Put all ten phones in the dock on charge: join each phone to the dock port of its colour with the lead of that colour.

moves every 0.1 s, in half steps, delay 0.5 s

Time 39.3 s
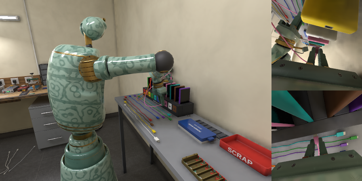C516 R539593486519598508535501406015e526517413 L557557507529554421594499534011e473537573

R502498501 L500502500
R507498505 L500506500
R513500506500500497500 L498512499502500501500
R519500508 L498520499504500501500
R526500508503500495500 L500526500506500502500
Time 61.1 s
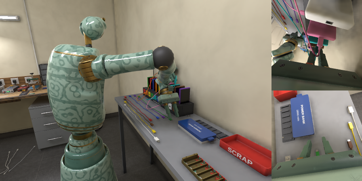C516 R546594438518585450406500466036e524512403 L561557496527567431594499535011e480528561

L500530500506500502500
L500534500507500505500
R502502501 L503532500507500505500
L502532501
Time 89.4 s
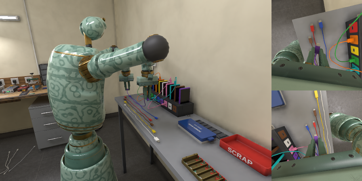C516 R512570458497600506406499467011e515503385 L480581544503598522599500487015e451504596

R544460496535500512500 L534500419498538499500
R548462497535500512500 L535498417498538499500
R551462497535500512500 L535500417500538500500
R552460495535500512500 L537498419498538499500
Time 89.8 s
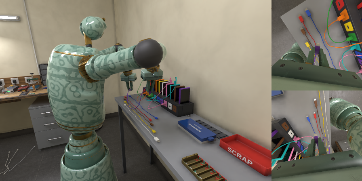C516 R517560459488594531406499466011e507506372 L486578530508598521592501460015e462501585

R551458494535500512500 L537498419498538499500
R549458495534500511500 L540500421498538499500
R557460498532500513500 L551504433500538500500
R567462505534500514500 L568508452498538499500
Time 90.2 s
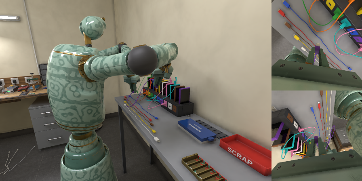C516 R526551458480582554406499466011e502511366 L494578512513598518577502436015e472500571

R581466517532500513500 L581512481498534499500
R592472530528500509500 L593516514498526499500
R595486542520500507500e557504579 L592520532498518499500
R593506552517502504500e560506593 L581524534
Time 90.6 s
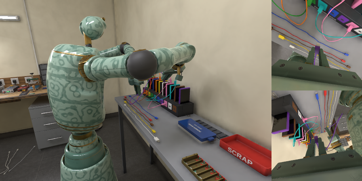C516 R537543456473564572406500465011e502514365 L503578495517598514556502417015e479500556

R574526551510502502500 L558530526
R544548542 L531536514501500498500
R519558528 L513542509
R507556515 L505544503
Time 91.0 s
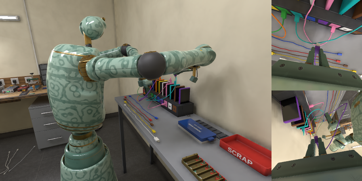C516 R555536460468544584407500464011e510516373 L520581493519598510537502407015e481503549

R501540506 L500536503
R497520500 L499516502
hold
hold
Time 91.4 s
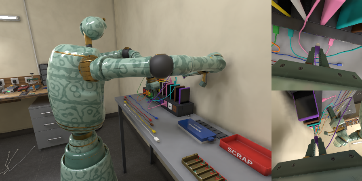C516 R569543469467538586406500465011e520519390 L530588497519598509534502406015e483510549

L500500500
R500498500 L500500500
hold
hold
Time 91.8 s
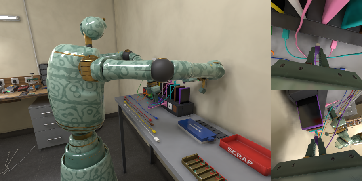C516 R569550470468539587406500465011e521523393 L531594497520598509534502406015e483514548

hold
R502512501 L509498504
R503524502 L520496509497500500500
R503526502 L520498509
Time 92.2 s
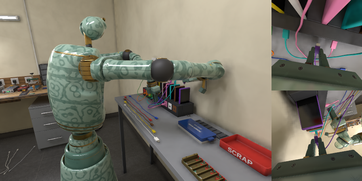C516 R569550470468539586406500465011e521523393 L531594497519598509534502406015e483514548

R502518501 L514498507
R500508500 L506498502
hold
hold
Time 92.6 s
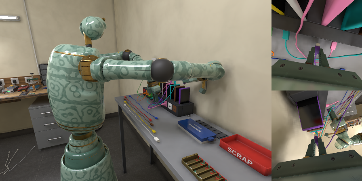C516 R570552470468539586406500465011e521523393 L532594498519598509534502406015e483514548

hold
R498500499 L500498500
R498502499 L502498501
R498506499 L508500503
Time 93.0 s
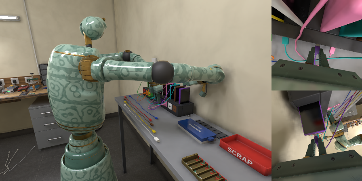C516 R570555471468539586406500465011e522525395 L535594499519598508534501406015e483515548

R498512499498500499500 L513500506501500498500
R499518502497500498500 L519500508502500497500
R499524502494500498500 L525500510502500494500
R500530500 L528500512503500492500
R500528500493498500500 L526500511
R500530500491498499500 L525500510
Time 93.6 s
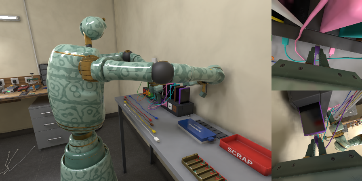C516 R570556471468539586406500465011e522525395 L536594499519598508534501406015e483515548

hold
L525500510501500491500
hold
hold
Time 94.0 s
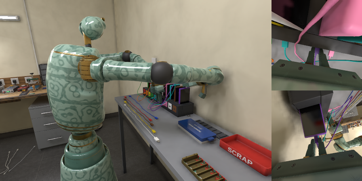C516 R570557471469539587406501466011e522526395 L538594500520598509534502406015e484516547

R503516500496500502500 L511498505501500498500
R501504498502500504500 L500498500499500502500
R501500498 L496498499499500502500
R500500500500498500510 L496498499499500502510
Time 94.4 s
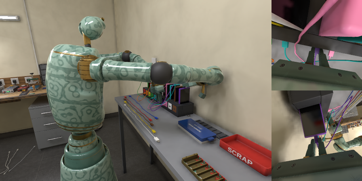C516 R570557471469539586406502465011e522526395 L538594500520598509534502406015e484516547

hold
hold
L500500500
R500496497 L498496499
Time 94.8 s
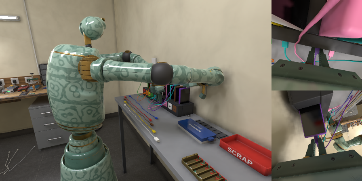C516 R570557471468537587406500465011e522527395 L538594500519598508534502406015e484516547

R506486477 L492472497
R512472455498502499496 L482444497500498500496
R501452442492500497500 L458432500501494498500e488456528
R486438444483500493500 L432436504501488498500e483450535
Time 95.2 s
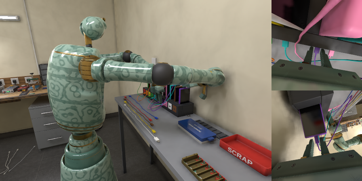C516 R571558471467537587406500465021e522527395 L537594500518598508534501406025e484516548

R468432451475498490500 L414442508500484500500e479450541
R458438456470498487500e467440443 L404446516500480503500
R450460467468498487500e465444449 L406454530500472503500
R446484480466498486500e470458459 L416464544502466501500
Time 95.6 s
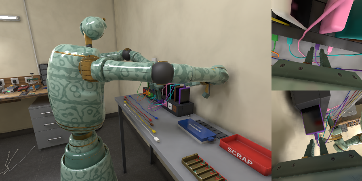C516 R572554464468538587406500465017e522525394 L535586500518598508535501406021e483512549

R445504488464498485500 L433480558502462501500
R445514491466498486500 L453494565502462501500
R447518492466498486500 L465502568502460501500
R447514492466498486500 L466506569499460502500
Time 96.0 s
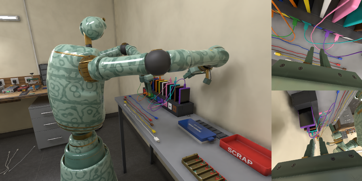C516 R565541454471556578407501464017e516514383 L517574502518598510546501411021e478501557

R445512491466498486500 L468506568499462502500
R445514491466498486500 L469504569502462501500
R445516491466498486500 L469504569502460501500
R445516491466498486500 L470504567502460501500
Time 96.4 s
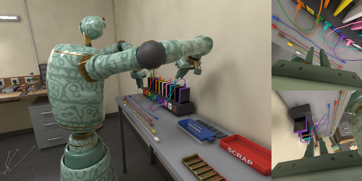C516 R554542452477576561407502463017e510508375 L505571514515598515568501427021e472496568

R449516493464498485500 L469504569503462500500
R455520495464500485500 L469504569503462500500
R461526497466500486500e508466527 L470504567500462500500
R467530499466498486500 L470504567500462500500
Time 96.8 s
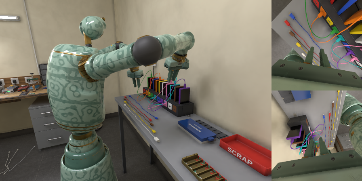C516 R543545450486591540407502462017e506504372 L498572528510598518586501449021e465496580

R474534502466498486500 L472506565500462500500
R479540505466498486500 L473510564502462501500
R485546507466498486500 L475518561502462501500
R490550510466500486500 L479524558501460498500
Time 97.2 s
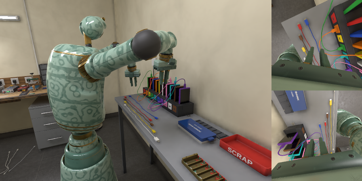C516 R533550449496599515408503461017e506499374 L492573543505598520597500476021e456497590

R494552513466500486500 L483532556501460498500
R494552513466498486500 L485540550500462500500
R495552511464498485500 L489554541502468501500
R494550513467498484500 L491564530502476501500
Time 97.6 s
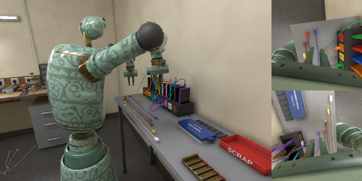C516 R528558450506599490409502460017e510493383 L486575556499598521600501503021e446500599

R494552513467498484500 L495566518500486500500
R494552513469500486500 L498558506
R495558511472500488500 L498536499
R497566508480498491500
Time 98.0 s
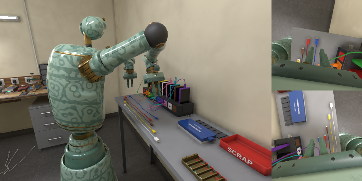C516 R526569453516593466409500459017e517490402 L483582568494598520595500531021e438505605

R498566503489498495500
R497558500
R498534499
hold
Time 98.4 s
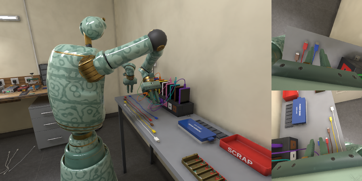C516 R525580455525579445409500459017e521494425 L482596571491598519592500539021e438513606

hold
hold
hold
R499516502500496500500 L500514500
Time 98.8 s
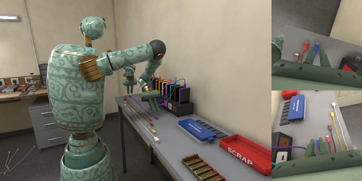C516 R525593456528574439409500458017e523504437 L482596571492598519592500539021e438514606

R497532500500494500500 L501528498
R498534499500494500500 L501532498
R500524500 L500524500
R500518500 L498516499
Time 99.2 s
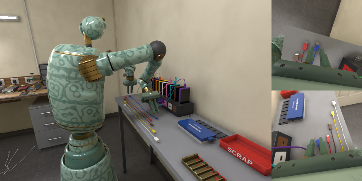C516 R525594456528574439409500458017e523505437 L482596571492598519592500539021e438514606

R500514500 L498512499
R500508500 L498508499
hold
hold
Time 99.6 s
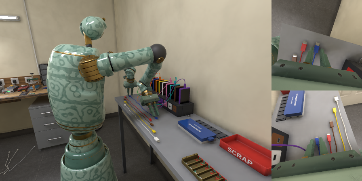C516 R525600456530574440411500455017e523508439 L482601571492598519592500539021e440516605

R498502499502500501483 L500502500500500500479
hold
hold
hold
R493490500 L496488495
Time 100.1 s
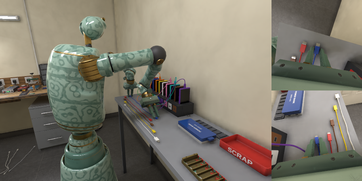C516 R525602456530574440411500455017e524511440 L482603571492598519592500539020e440518605

R485466504 L493464485
R463446504 L479444471500504500500
R435444496503500502500 L455440452500508500500
R431444494511502505500 L457446443502516501500
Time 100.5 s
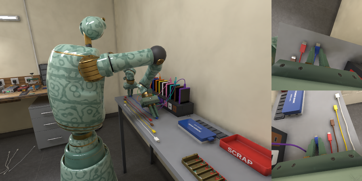C516 R525602456530574440411500455011e524511439 L482603571492598519592500539015e440518605

R456442496522504510500 L482456446502528501500
R482442502529504515500 L505462450500536503500
R495444504533502516500 L513466453499538502500
R498444506533502516500e495484394 L515468454500538500500
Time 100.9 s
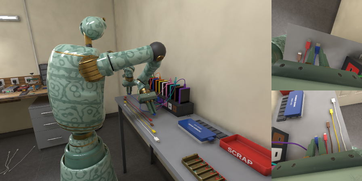C516 R520594457530575441411500455011e523506439 L479596566493598519593500537015e439515606

R500444507533502516500e490492398 L515468454500538500500
R503444507533502516500 L518472449500538500500
R503446509533502516500 L521476449500538500500
R505450511533504516500 L523482446500538500500
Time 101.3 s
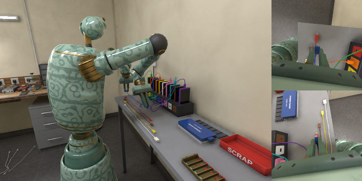C516 R512582457523586454410501456011e523498428 L476586555496598521598500517015e443509603

R508454513533504516500 L526488442498538499500
R511458515533502516500 L527492436498538499500
R515462517534502514500 L528496435500538500500
R517468521534502514500 L528498435500538500500
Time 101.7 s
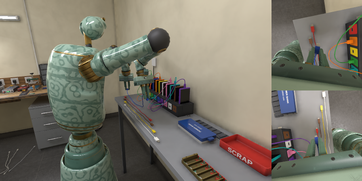C516 R512570458513596477410502457011e520495406 L480580545502598522599500489015e451503597

R521470522533502516500 L531500434497538500500
R523472523533502516500 L531500434497538500500
R524472524536502515500 L531500431500538500500
R524472524536502515500 L531498431501538498500
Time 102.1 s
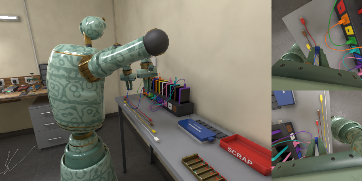C516 R514561461502600501409502459011e516497390 L485578533508598521593500462015e460500588

R524470524534502514500 L531498431498538499500
R524470524533504516500 L533500438498538499500
R524470524533504516500 L537504443498538499500
R523470523534502514500 L551510458498536499500
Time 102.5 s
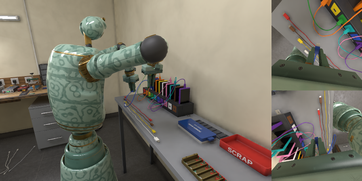C516 R519554466492596525408502461011e513503381 L492578519512598517579501438015e469500577

R524470522534502514500 L573520483498534499500
R522472520530502513500 L586530506500530500500
R517476517525502510500 L587534526500522500500
R510484510517502507500 L578532532500512497500
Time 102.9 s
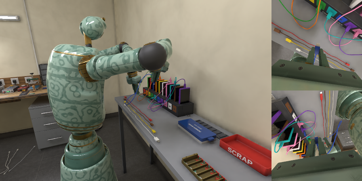C516 R524548471482586548407501463011e511509377 L499578505517598514558501419015e475499565

L564532530500504497500
L544534524
R500498500 L521538519
L505532513
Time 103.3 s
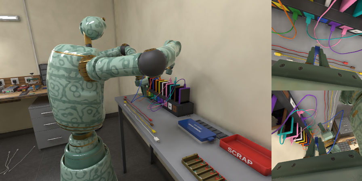C516 R529542475475571566406500465011e511514375 L515583502519598510538502407015e478503559

L500516507
R497500500
hold
hold
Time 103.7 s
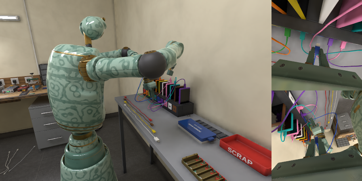C516 R530541476474567570406500465011e511515374 L527590508520598509534501406015e480509559

hold
L508500506
L518500510
L519500511
L515500506
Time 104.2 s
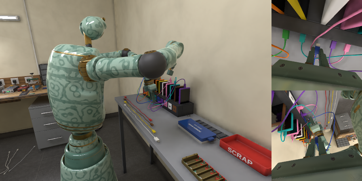C516 R530541476474567570406500465011e511515374 L527594509520598509534501406015e480512560

L508498503
hold
hold
hold
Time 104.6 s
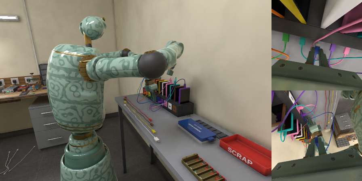C516 R530541476474567570406500465011e511515374 L529594510520598509534501406015e480512560

L500500500
L502500501
L508500503
L514500505501500498500
L519500508501500496500
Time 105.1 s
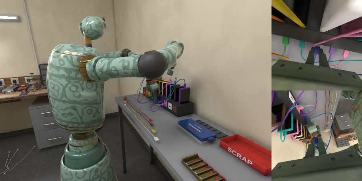C516 R530541476474567570406500465011e511515374 L531594511520598509534501406015e480512559

L525500510502500494500
L528500512503500492500
L526500511
L525500510
hold
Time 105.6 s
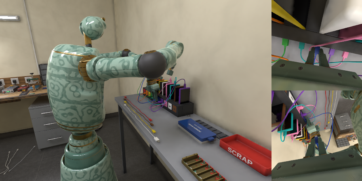C516 R530541476474567570406500465011e511515374 L532594511520598509534502406015e480513559

hold
L511500505500500497500
L500498500499500502500
L497498498499500502500
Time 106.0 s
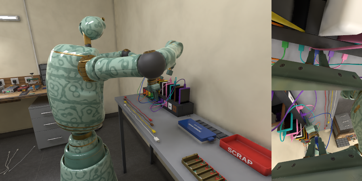C516 R530541476474567570406501465011e511515374 L533594512520598509534502406015e480513558

L497500498499500502510
L498500499
hold
hold
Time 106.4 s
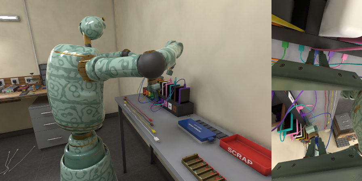C516 R530541476474567570406500465011e511515374 L533594512519598509534502406015e481513558

L497494500
L491472499
L484446499500498500496
L462436498501494498500
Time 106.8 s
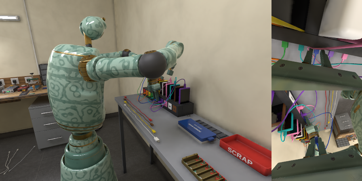C516 R530541476474567570406500465011e511515374 L533594512518598508534502406025e481513559

L437438503501490498500
L418442506500488500500
L407446511502484501500
L406452520502476501500
L411462530499468502500e466474545
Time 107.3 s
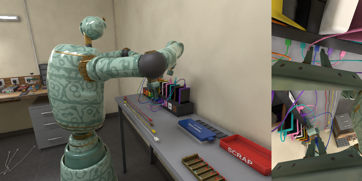C516 R530541476474567570406500465011e511515374 L532588511518598508535501406021e480509560

L425476541499464502500
L441490547500464503500
L454498548502462501500
R499498504 L460504547502462501500
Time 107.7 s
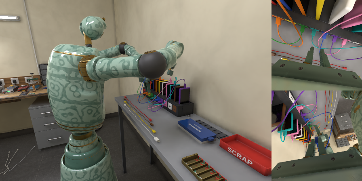C516 R530541476474567570406500465011e511515374 L516576513518598510543501410021e474498567

R501496527e514490522 L463504550502462501500
R504496557e528486544 L463504550502462501500
R506494582 L463504550500464500500
R507492595 L463504550500464500500
